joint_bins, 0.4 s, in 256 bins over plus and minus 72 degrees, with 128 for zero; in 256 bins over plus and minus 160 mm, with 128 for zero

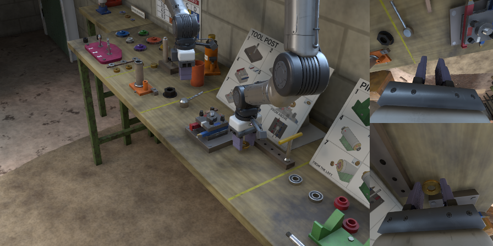R joints -14 25 -66 86 -4 -58 -16, 50 -119 31, 0 0 -100, -100 5 0, 39. L joints 17 38 -117 121 0 -79 -96, 6 152 182, -1 0 -100, -45 -89 0, 22. Torso joints 710. Base. Camera -717 -904 818, 47 69 -55, 82 -57 -1

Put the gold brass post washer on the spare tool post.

123 131 128 151 124 109 130 77 129 145 135 129 129 142 142 141 128 128 128 128
